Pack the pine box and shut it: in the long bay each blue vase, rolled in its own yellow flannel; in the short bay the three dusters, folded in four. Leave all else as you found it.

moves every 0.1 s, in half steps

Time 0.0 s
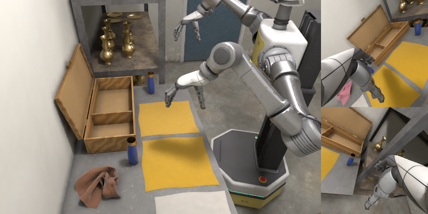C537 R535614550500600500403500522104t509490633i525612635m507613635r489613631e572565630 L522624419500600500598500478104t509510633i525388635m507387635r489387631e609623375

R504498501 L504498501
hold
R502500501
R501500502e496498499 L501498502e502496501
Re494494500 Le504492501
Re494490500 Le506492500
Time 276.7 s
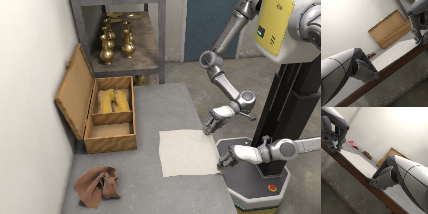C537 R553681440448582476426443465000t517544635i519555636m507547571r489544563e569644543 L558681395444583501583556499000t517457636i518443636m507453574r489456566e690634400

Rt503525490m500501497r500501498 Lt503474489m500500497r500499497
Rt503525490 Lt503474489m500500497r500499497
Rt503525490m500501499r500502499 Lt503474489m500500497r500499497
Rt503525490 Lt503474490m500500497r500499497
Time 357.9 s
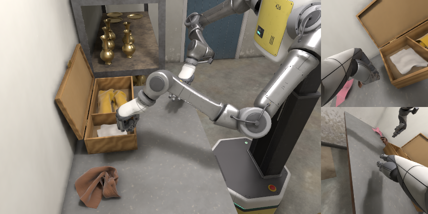C537 R531667498498600496446496416040t530605601i529655605m505666610r481656605e553613609 L470647408496600501596504526000t517459635i519446635m507453578r489456570e578628397

L544498417497490497500
L544500415499490498500
L544504417501490496500i500497500
L546506418501490496500t501497498
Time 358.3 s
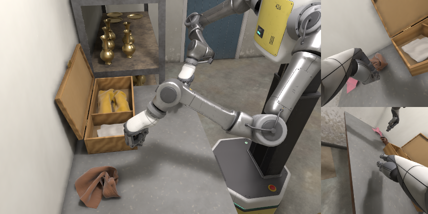C537 R531667498498600496446496416040t530605601i529655605m505666610r481656605e553613609 L478647392498600500595502533000t517459635i519446635m507453579r489456570e586628388

L546510418501490496500
L544512417501488496500i500498500
L545514420501488496500t501494498i500500499m500500499r500500499e538492465
L545516420501490496500m500500498r500500498
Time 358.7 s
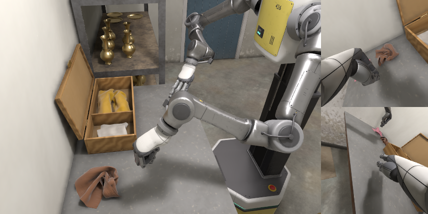C537 R531667497498600496446496416040t530605601i529655605m505666610r481656605e553613609 L487650374500600501592499540000t517459634i519446635m507453579r489456570e596628381

L546518418501490496500m500500497r500500497
L546522418501490498500m500500497
L547524420499490498500m500500497r500499498
L547526422499490496500r500499498
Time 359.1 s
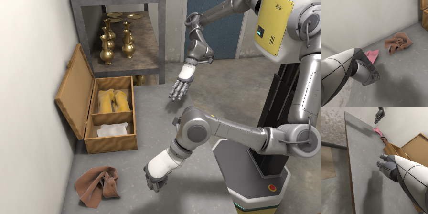C537 R531667497498600496446496416040t530605601i529655605m505666610r481656605e553613609 L498656354503600502588497548000t517459634i519447635m507453575r489456567e604627375

L540524431501490498500
L536522442501492498500
L525514459i500499500
L515508477499496498500t501495499
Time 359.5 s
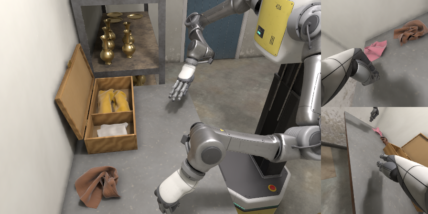C537 R531667497498600496446496416040t530605601i529655605m505666610r481656605e553613609 L506661341504600503585495552000t517459634i519447635m507453574r489455565e610626372

L506502494
L504498501
Lt501496498i500498500
Lr500500501
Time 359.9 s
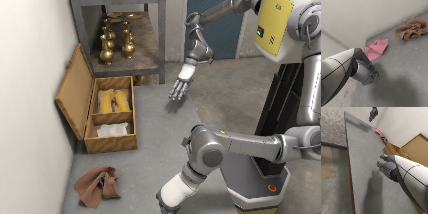C537 R531667497498600496446496416040t530605601i529655605m505666610r481656605e553613609 L507661340505600503584494553000t517459634i519446635m507453574r489455565e610626372

Li500498500m500500501
Li500498500
L501496504i500498500m500499500
Li500498500m500500499r500500499
L501496504i500498500m500500499
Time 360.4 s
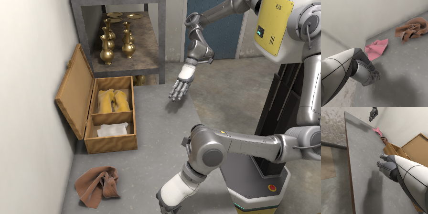C537 R531667497498600496446496416040t530605601i529655605m505666610r481656605e553613609 L507661340505600503584494553000t517459634i519447635m507453574r489455566e610626372

Li500498500
Li500498500
Lt500498499i500496501
Lt502491497i500493502m500500502
Lt503483495i498460504m499503518r500503509
Lt508461483i501427492m497474553r499495539
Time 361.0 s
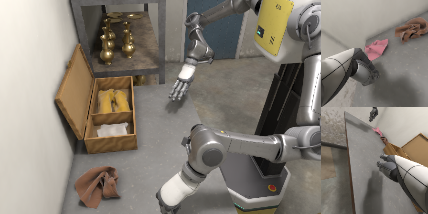C537 R531667497498600496446496416040t530605601i529655605m505666610r481656605e553613609 L506661340505600503584494553000t518453632i519437638m507454578r489456567e610626372

Lt510452473i508415475m497417555r495452563
Lt509459473i511433463m499383518r493393536
Lt506474481i509465472m500405485r494398506
Lt503488491i504487487
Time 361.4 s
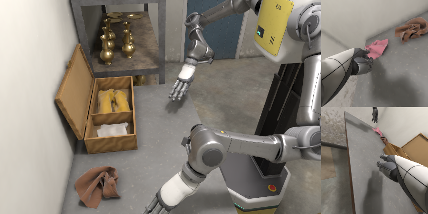C537 R531667497498600496446496416040t530605601i529655605m505666610r481656605e553613609 L506661340505600503584494553041t529404604i528348609m504346621r483366623e610626372

Lt501494497m500488489
Lt501496498i500499499r499491491
L498502499t500498499
L493508496t500498499i500500499
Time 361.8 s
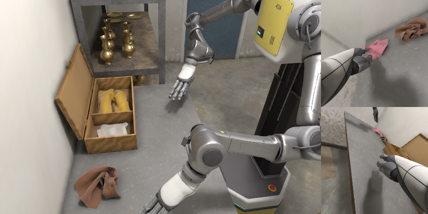C537 R531667497498600496446496416040t530605601i529655605m505666610r481656605e553613609 L506662340505600503584494553042t530397601i529345605m504335611r481345607e610626372

L485520489i500498498
L476536482t500501502
L475546480t500500502i500498498
L478550483499500502500t500499501i500498498
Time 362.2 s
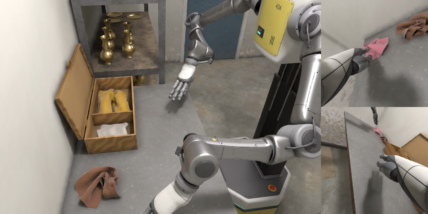C537 R531667497498600496446496416040t530605601i529655605m505666610r481656605e553613609 L502668337505600503584494553042t530397602i529344604m504334610r481344605e604626374

L483552487t501497498
L488554492t500498498
L493546496
L498530499
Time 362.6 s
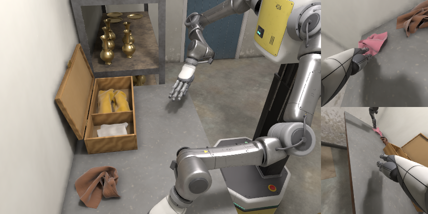C537 R531667497498600496446496416040t530605601i529655605m505666610r481656605e553613609 L498681334505600503585494553040t530395601i529344604m504334610r481343605e599627377

L502516501
hold
hold
hold
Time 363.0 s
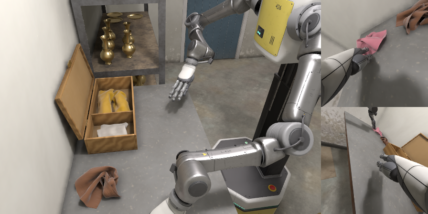C537 R531667497498600496446496416040t530605601i529655605m505666610r481656605e553613609 L498683333505600503585494553040t530395601i529344604m504334610r481343605e599627378

hold
L501498502
L501502502
L501506502
L501508502
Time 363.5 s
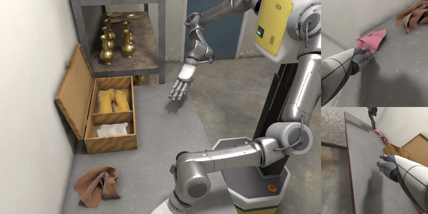C537 R531667497498600496446496416040t530605601i529655605m505666610r481656605e553613609 L498684333505600503584494553040t530395601i529344604m504334610r481343605e599628379

L501508502
L501504502
L504502501
L510502501m501501501
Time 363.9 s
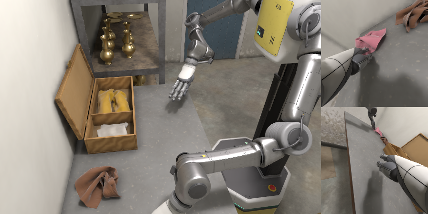C537 R531667497498600496446496416040t530605601i529655605m505666610r481656605e553613609 L498686333504600503585495553041t530395601i529344604m505333609r481343605e599628379

L517502499
L530500499501502498500
L542498500501504498500m499503504
L554498502501504498500m499504504
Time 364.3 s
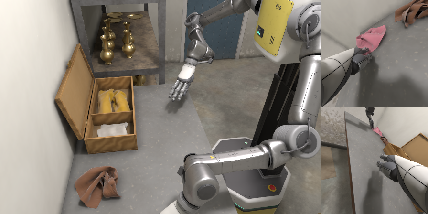C537 R531667497498600496446496416040t530605601i529655605m505666610r481656605e553613609 L503686333505600502585495552041t530395601i529344604m506332607r481343605e605630377

L558500503502504501500m499504505
L556500507502504501500
L553502510501504498500m499504504
L553500512501504496500
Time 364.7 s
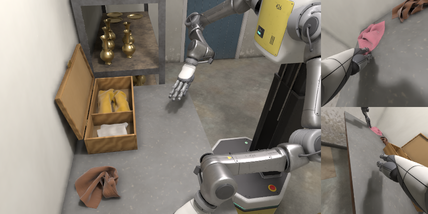C537 R531667497498600496446496416040t530605601i529655605m505666610r481656605e553613609 L516686334504600502587496549041t530395601i529344604m505333608r481343605e618632375

L552500514503506497500m499505505
L549502517
L547502518502504499500
L544502522501506498500m500505506
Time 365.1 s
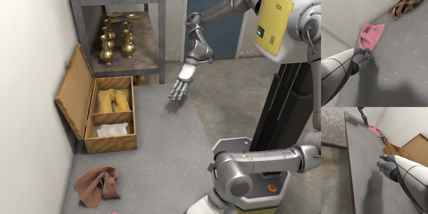C537 R531667497498600496446496416040t530605601i529655605m505666610r481656605e553613609 L526686337503600502589496546040t530395601i529344604m504334609r481343605e630634375

L542502525501508496500
L543502530503508497500m501505506
L544502534503510497500
L544502541503510497500m501506507
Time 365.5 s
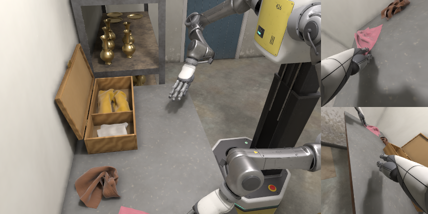C537 R531667497498600496446496416040t530605601i529655605m505666610r481656605e553613609 L535686343504600501592496540041t530395601i529344604m504333609r481343605e640634375

L543502544503508497500
L538502547503508497500m502506507
L531502549501510496500
L522504551501510496500m502506507
